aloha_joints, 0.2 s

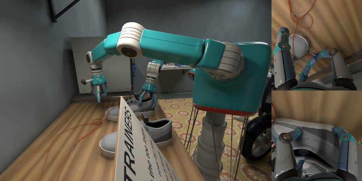R joints 92 8 -82 86 80 -58 -72, 370 172 53, 9 39 -92, -99 16 -3, 92, tips 0 -57 123, 59 0 123, 0 48 123, -54 0 123. L joints 101 45 -110 57 -56 75 57, 595 281 110, -3 -3 -100, 82 57 -4, 0, tips 0 6 112, 87 0 115, 0 -7 112, -83 0 118. Torso joints 458. Base. Camera 100 817 364, 43 -85 -30, -89 -45 -3
[1.755, 0.779, -1.928, 0.989, -0.976, 1.307, 1.002, 0.00, 0.000, 0.006, 0.112, 0.087, 0.000, 0.115, 0.000, -0.007, 0.112, -0.083, 0.000, 0.118, 1.605, 0.135, -1.439, 1.494, 1.394, -1.015, -1.264, 0.73, 0.000, -0.057, 0.123, 0.059, 0.000, 0.123, 0.000, 0.048, 0.123, -0.054, 0.000, 0.123, 0.458, 0.000, 0.000, 0.000]

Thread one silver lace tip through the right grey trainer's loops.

[1.758, 0.822, -1.874, 1.059, -0.869, 1.372, 1.058, 0.00, 0.000, -0.009, 0.098, 0.081, 0.000, 0.118, 0.000, 0.016, 0.089, -0.081, 0.000, 0.119, 1.600, 0.136, -1.437, 1.489, 1.402, -1.012, -1.273, 0.61, 0.000, -0.019, 0.117, 0.013, -0.009, 0.115, -0.001, 0.009, 0.112, -0.006, -0.009, 0.110, 0.457, 0.000, 0.000, 0.000]
